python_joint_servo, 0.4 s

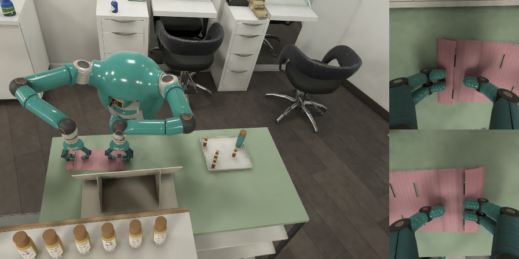R joints 122 66 -87 107 -78 78 -35, 499 -142 6, -1 5 -100, 19 -98 -5, 29, tips 0 -24 129, 12 22 131, -12 22 131. L joints 119 54 -79 110 -83 82 3, 464 50 7, 2 -6 -100, 19 -98 6, 28, tips 0 24 130, 12 -22 130, -12 -21 130. Torso joints 354. Base. Camera 1370 345 1265, -69 4 -73, -9 99 13
right.servo_j([2.132, 1.159, -1.527, 1.870, -1.359, 1.366, -0.609])
right.gripper.move(0.029)
right.move_thumb(0.000, -0.024, 0.129)
right.move_index(0.012, 0.022, 0.131)
right.move_middle(-0.012, 0.022, 0.131)
left.servo_j([2.077, 0.940, -1.374, 1.917, -1.457, 1.438, 0.052])
left.gripper.move(0.028)
left.move_thumb(0.000, 0.024, 0.130)
left.move_index(0.012, -0.022, 0.130)
left.move_middle(-0.012, -0.021, 0.130)
torso.move(0.354)
base.move(0.000, 0.000, 0.000)

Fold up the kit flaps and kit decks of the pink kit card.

right.servo_j([2.123, 1.157, -1.529, 1.867, -1.365, 1.358, -0.612])
right.gripper.move(0.032)
right.move_thumb(0.000, -0.023, 0.130)
right.move_index(0.012, 0.025, 0.132)
right.move_middle(-0.012, 0.024, 0.132)
left.servo_j([2.068, 0.940, -1.378, 1.917, -1.467, 1.431, 0.050])
left.gripper.move(0.029)
left.move_index(0.012, -0.022, 0.131)
left.move_middle(-0.012, -0.024, 0.132)
